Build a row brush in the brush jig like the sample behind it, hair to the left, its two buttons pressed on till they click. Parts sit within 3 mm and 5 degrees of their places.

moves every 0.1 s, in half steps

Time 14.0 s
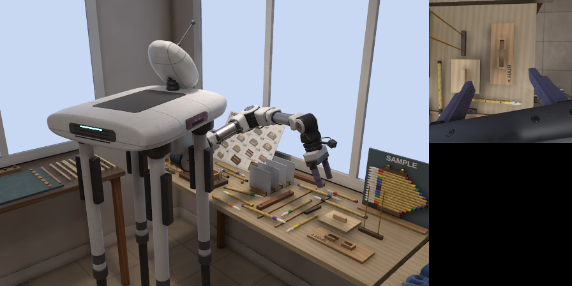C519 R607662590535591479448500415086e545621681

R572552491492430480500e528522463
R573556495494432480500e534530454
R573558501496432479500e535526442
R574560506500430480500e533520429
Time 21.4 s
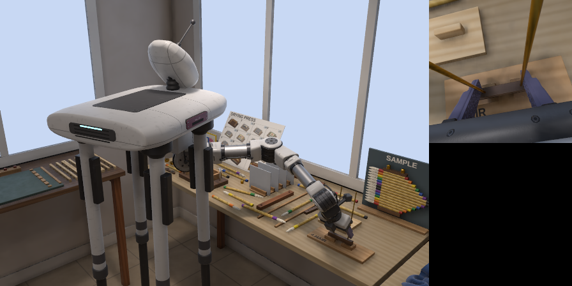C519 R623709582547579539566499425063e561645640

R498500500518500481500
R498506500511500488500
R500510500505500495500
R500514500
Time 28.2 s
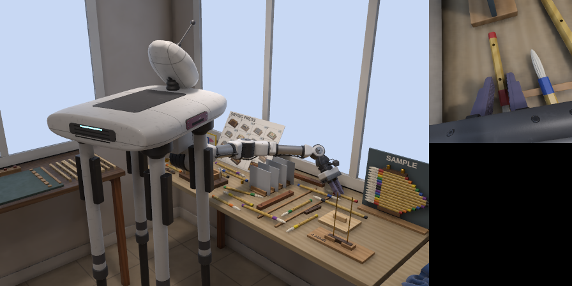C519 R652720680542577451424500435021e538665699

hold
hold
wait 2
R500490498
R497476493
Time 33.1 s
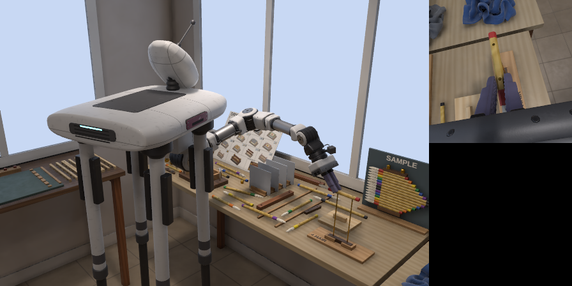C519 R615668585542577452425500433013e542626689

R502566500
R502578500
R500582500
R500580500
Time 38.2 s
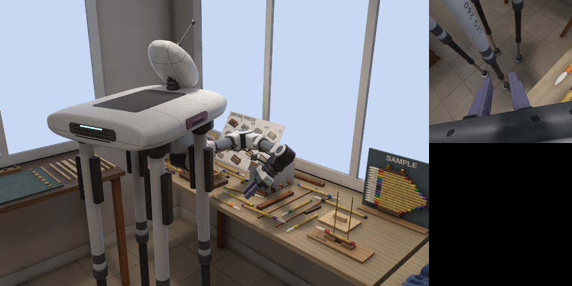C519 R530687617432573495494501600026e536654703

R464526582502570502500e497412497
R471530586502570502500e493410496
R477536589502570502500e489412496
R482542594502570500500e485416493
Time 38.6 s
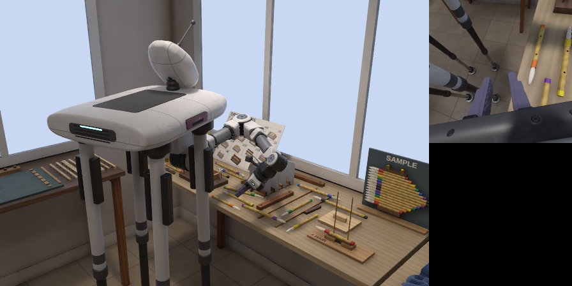C519 R525693635437572529542500591026e535636702

R484550603502570500500e482444500
R489556598502562500500e479466510
R493560582502548500500e484476507
R495554554502532500500e496490501
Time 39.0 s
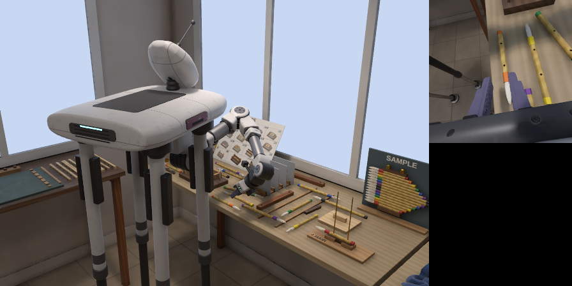C519 R522705653452571552574500568026e531627703

R497542526e504510499
R499526506e506514501
R502512500
hold
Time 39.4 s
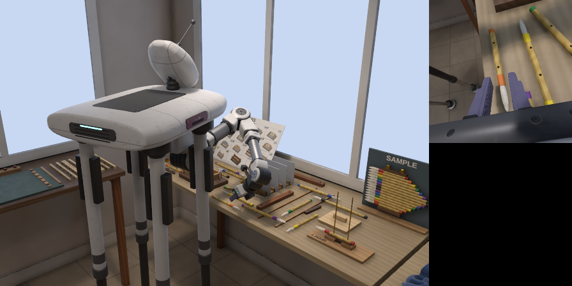C519 R522709655454570554576500565026e531629703

R500500498
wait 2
R511494506498500500500
R524488513497500497500
R546480526493500494500
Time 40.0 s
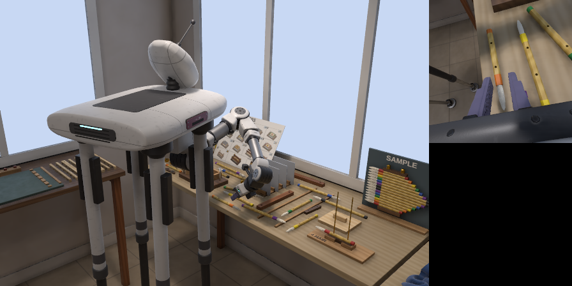C519 R523709656454571553576500565026e530628704

R560478533491498492500
R562488536493498492500
R553504532495500495500
R533516519497500497500
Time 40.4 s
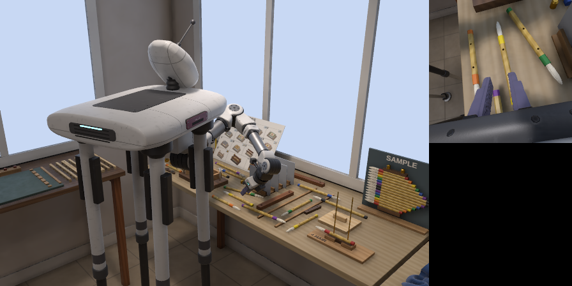C519 R536706663457576549575500566026e524626709

R515520507
R502514500
R500506500
hold
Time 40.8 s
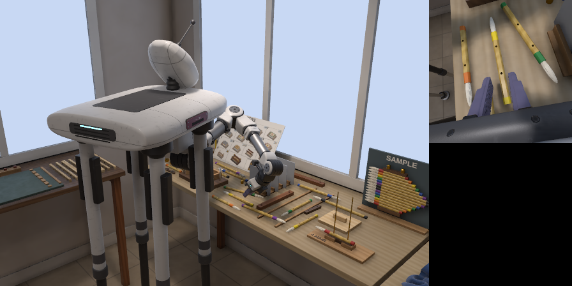C519 R538709664458577548575500566026e524628709

R500500500
R498498500
R489494496502500500500
R476490489503500503500
R452482477505498505500
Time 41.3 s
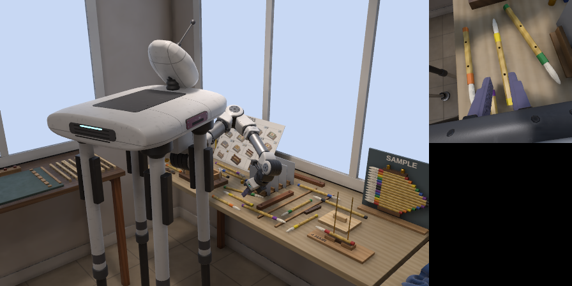C519 R535708663457576549575500566026e525627709

R433476469509498508500e512482484
R429486469509498508500e518488481
R440504473507498508500e522502484
R465518484
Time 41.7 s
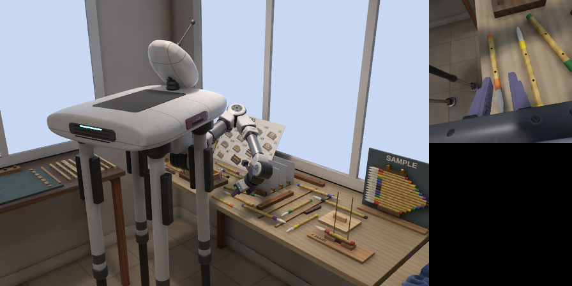C519 R522705657453571552574500567026e528626705

R487520493
R498514500
hold
hold
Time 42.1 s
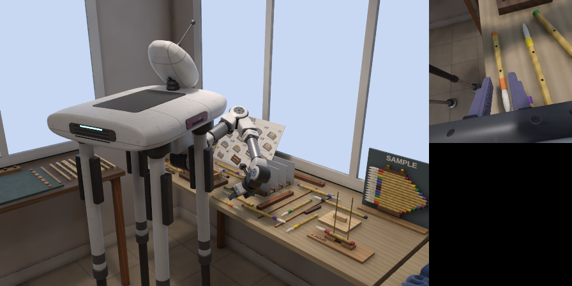C519 R520708656452571553574500567026e529628705

hold
R479512520
R463524537
R469534532
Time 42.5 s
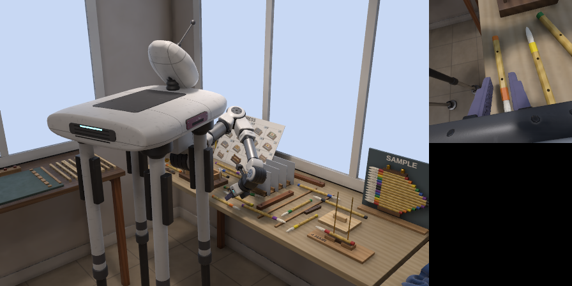C519 R516711661452571552574500567026e526629708

R489536514
R500532502
R500524500
R500516500
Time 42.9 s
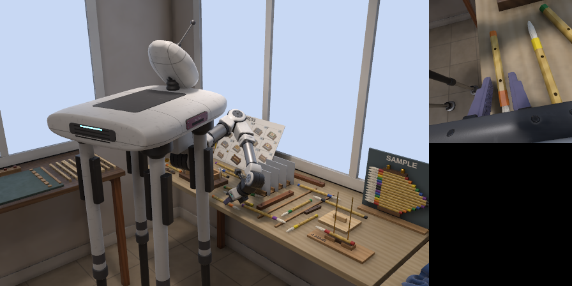C519 R515717662452571552574500567026e526633709

R500510498
hold
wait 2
R500500502500500500474
hold
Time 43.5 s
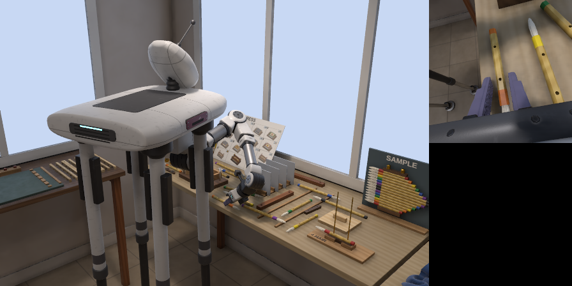C519 R515718662452571552574500567026e527634709

R500500500
hold
hold
hold
R500492498
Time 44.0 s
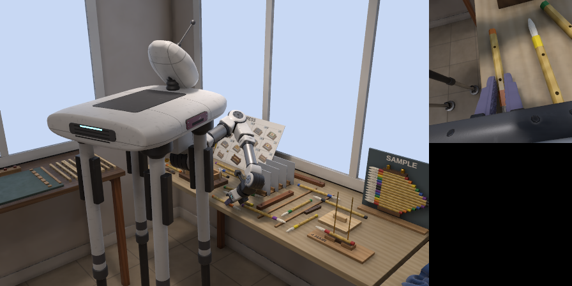C519 R515718662452571552574500567013e527634709

R501476496
R502450480500490500500
R504424454500472500500
R507408430500456500500e497450485
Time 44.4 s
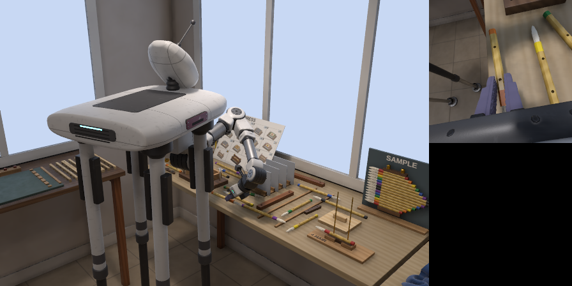C519 R516709657449571548568500573013e526629708

R508400414500442500500e496446483
R510402406500434502500e493450484
R514406405498430502500e488474497
R518414408498428502500e485500511
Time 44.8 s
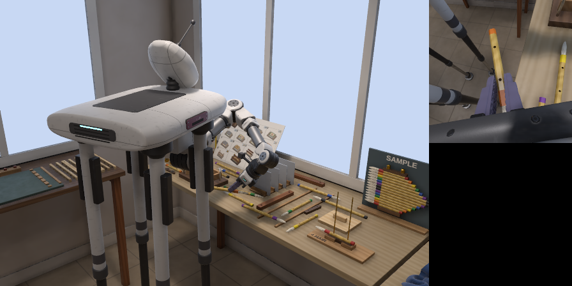C519 R518689639433571523532500595013e524619705

R521418412498426502500e485520521
R524422417500426502500e484512519
R527426420500426502500e482512519
R533430421500428502500e486520519
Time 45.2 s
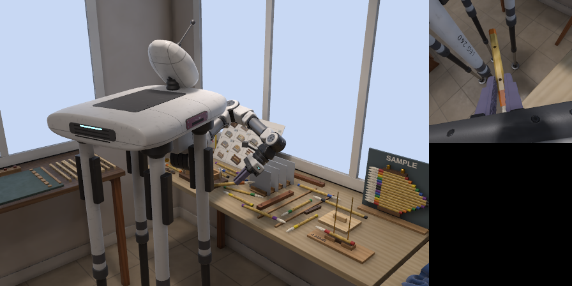C519 R523674622431571487481500598013e521621709

R539432424498428502500e484516519
R546434428498428500500e477492513
R551438431498428500500e479490510
R561442435498428500500e480486506
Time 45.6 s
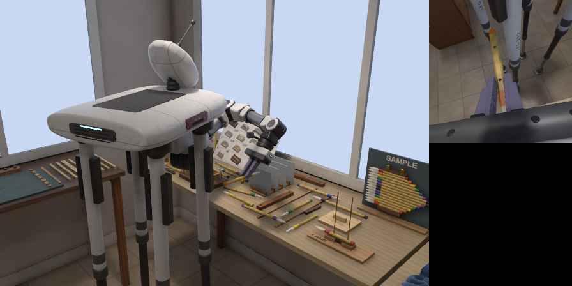C519 R530662609443571459441500581013e518621711

R570446441498428502500e487490503
R579450447500428500500e492490500
R586454451498428500500e500498500
R595462457498428500500e507500495
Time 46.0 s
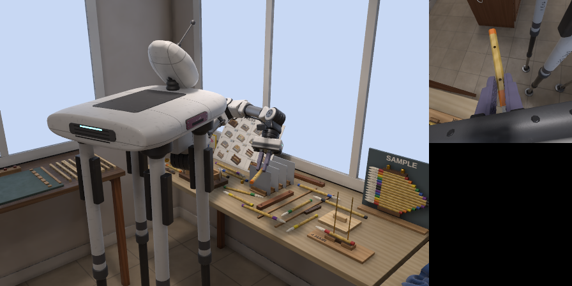C519 R547650596474571435407500536013e516619711

R604468463498428500500e512496490
R613474469500428500500e518488483
R618478474500428498500e521480476
R627486480500428498500e529480469
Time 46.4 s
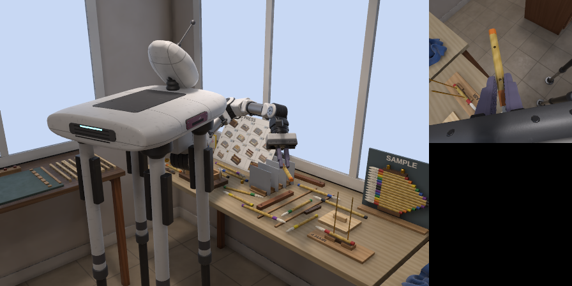C519 R566645590504571430400499493013e520617708

R636494486500428498500e541488462
R639508491500432498500e556508457
R637528492500438498500e563524454
R609554497500454498500e559542463
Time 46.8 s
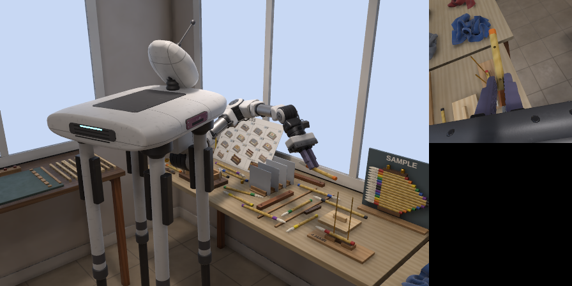C519 R596645587539571442418499443013e531618699

R566574500500472498500e539544482
R528574502e519536498
R508558502
R502532500
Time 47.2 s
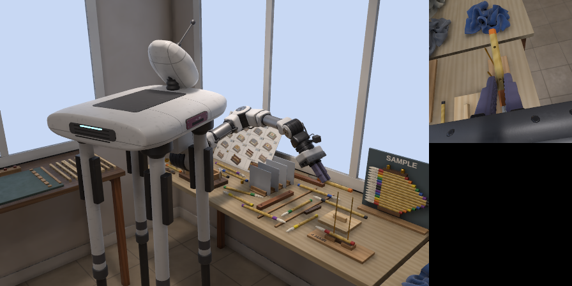C519 R605658586547570447425500434013e536626697

hold
R500504500
hold
hold
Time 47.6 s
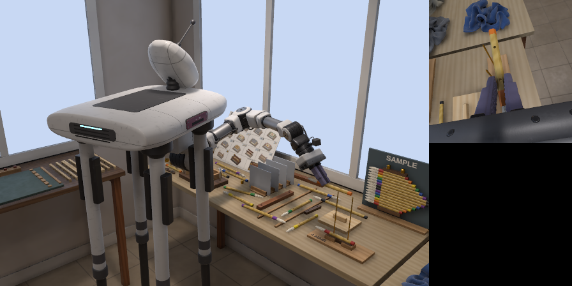C519 R605660586547571447425500434013e536626697

R525502497
R549504492502498502500
R557508490
R546510494
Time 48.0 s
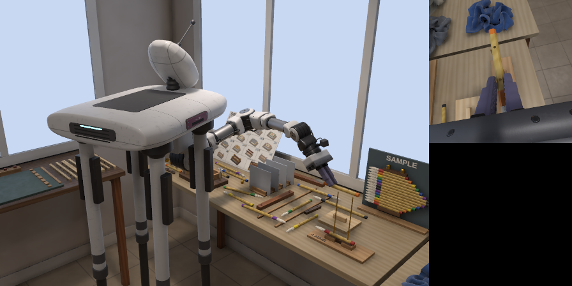C519 R611661585546572448425499433013e540628693

R525510497
R509512498
R502512500
R500512500
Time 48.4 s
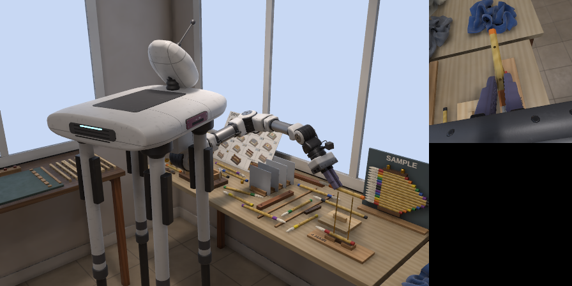C519 R616663585546572448426500433013e542629692

R500512502
R500510500
R500506500
hold
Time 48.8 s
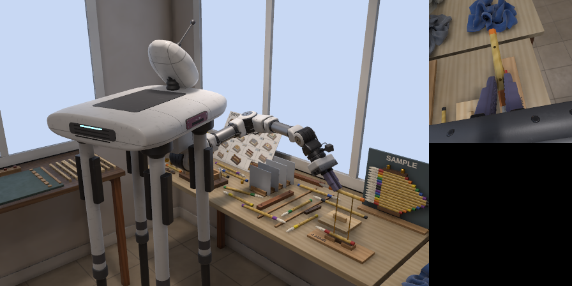C519 R616665585546572448426500433013e542630692

hold
hold
R500516500
R500536500
R500560500
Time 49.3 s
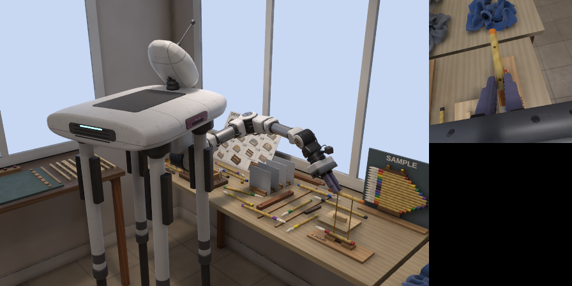C519 R616669585547572448425500433013e542631692

R500574500
R500580500
R500580500502502500500
R500578500
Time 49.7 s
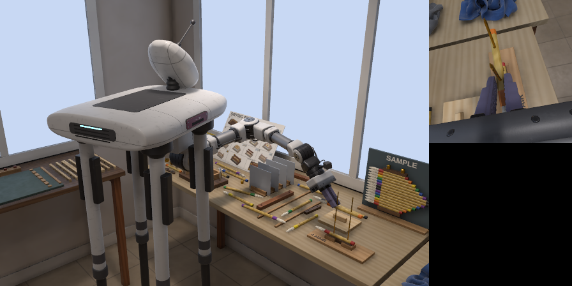C519 R616682585546572448425500433013e543638693

R500572500
R500556500
R500536500
R500516500
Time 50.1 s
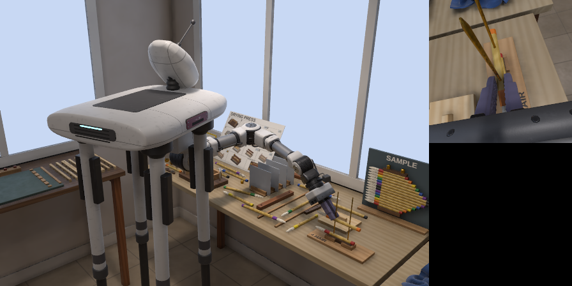C519 R616696584546572448425500434013e544645693

hold
hold
hold
R500516500
R500534500
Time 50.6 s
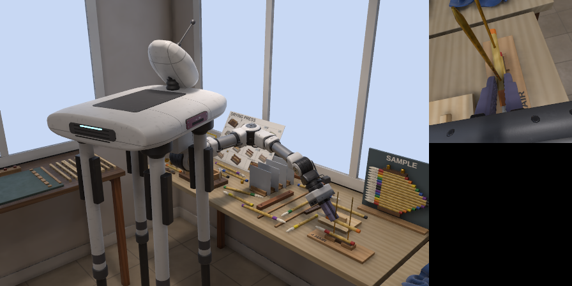C519 R616698584546572448425500434013e544645693

R500548500
R500552500
R498544500
R500528500
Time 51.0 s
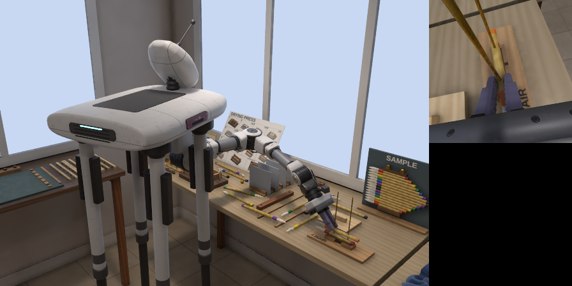C519 R615707584546572448425500434013e545651693

R500512500
hold
hold
hold
R500500500500500500513
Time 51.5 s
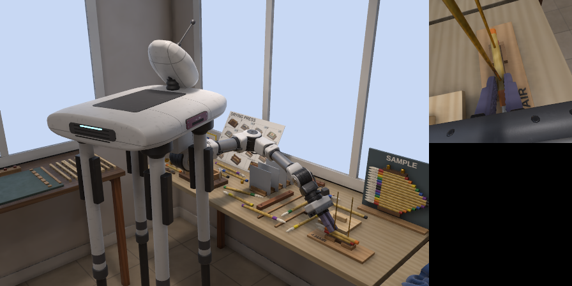C519 R615709584546572448425500434013e545652693

hold
hold
hold
hold
hold
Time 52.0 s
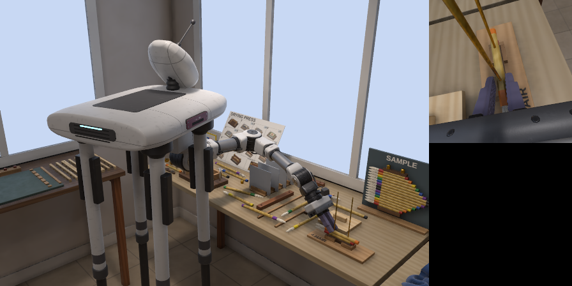C519 R615709584546572448425500434017e545652693

hold
hold
R495494505
R487486514
R468474534
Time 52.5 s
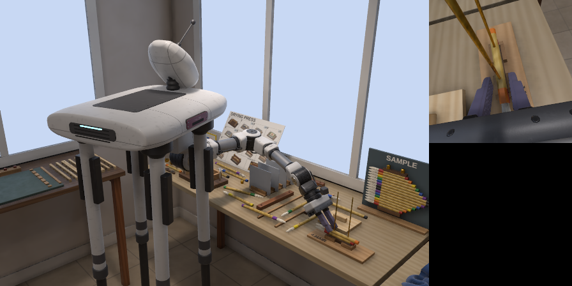C519 R615708585546572448425500434026e544652694

R447464558
R428460577e429460575
R419462585
R413464590502500502500
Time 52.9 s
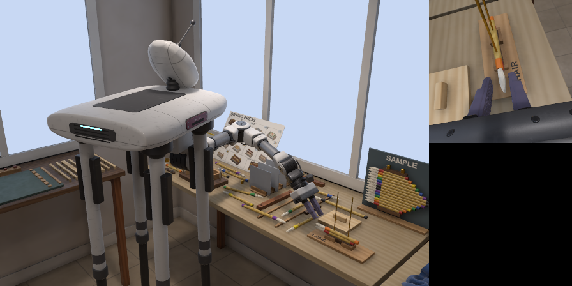C519 R601700599546572448425500434026e530645708

R411466591
R411466591503500503500
R411468591
R411468591
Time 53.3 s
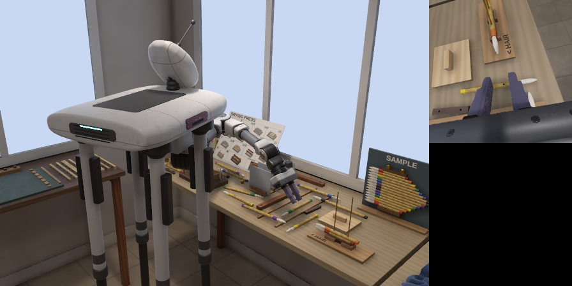C519 R583693618546573449425501434026e506639722

R411470591502502502500
R411472591
R409472591503500505500
R409474593
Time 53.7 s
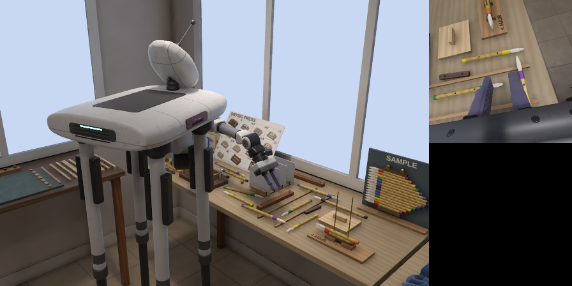C519 R565686637545574450425500434026e475638729

R409474593
R409478593502502502500
R408480595
R408484595502500502500
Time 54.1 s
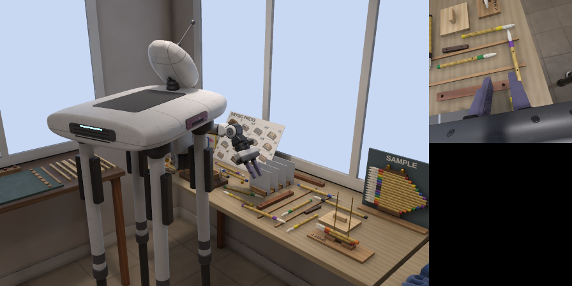C519 R549682653544575451425500434026e441646726

R408490595502500502500
R411506593
R413526590502502502500
R426558576
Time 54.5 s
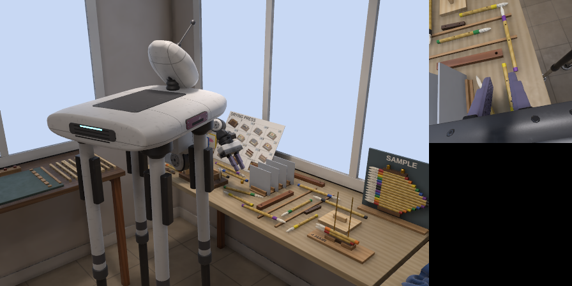C519 R529683674543576452425501434026e416658712

R450594553502500502500
R473610531
R489604514
R495580505
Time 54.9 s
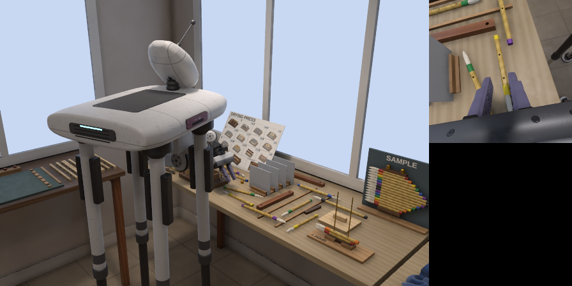C519 R522702682543576452425500434026e408670702

R498554502
R498530502
hold
hold
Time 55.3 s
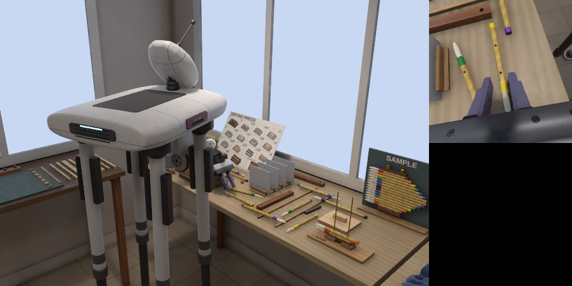C519 R522710682543576452425500434026e407673701

hold
R515506485
R526516473
R521528476
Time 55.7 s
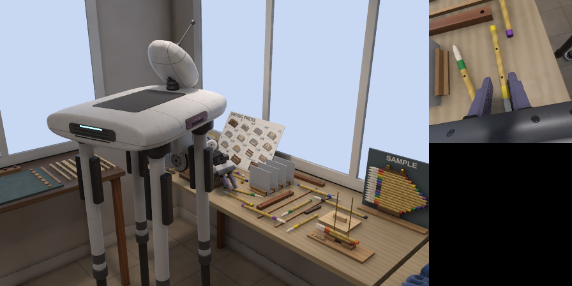C519 R524711679543577452425500434026e409674703

R508532491
R500530500
R500524500
R500518500
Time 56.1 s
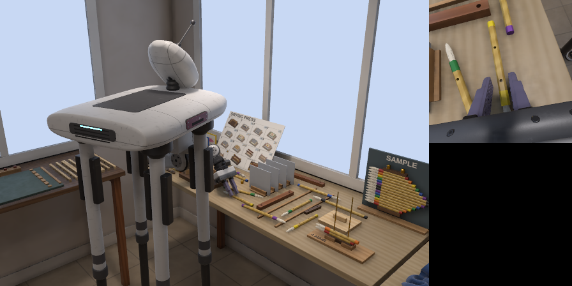C519 R525717678543577452425500434026e410676703

R500510500
R500504502
hold
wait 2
R500500500500500502474
